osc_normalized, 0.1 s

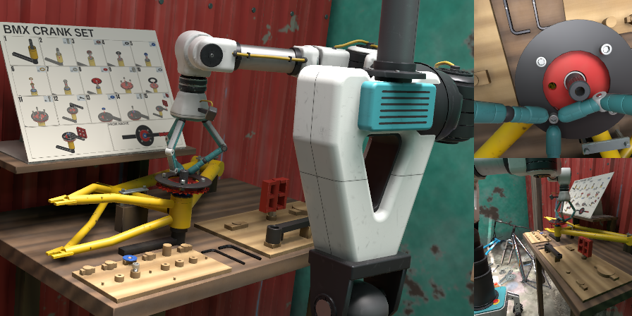R 583 -62 124, 0 0 -100, 53 85 0, 12, tips 0 -12 167, 11 6 168, -11 7 168. Base. Camera -675 800 531, 76 -61 -22, -60 -79 11

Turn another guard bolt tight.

[0.000, 0.000, 0.000, 0.002, 0.001, -0.011, 0.96, 0.000, 0.012, 0.000, -0.006, -0.006, 0.000, 0.013, -0.006, 0.000, 0.000, 0.000, 0.000]
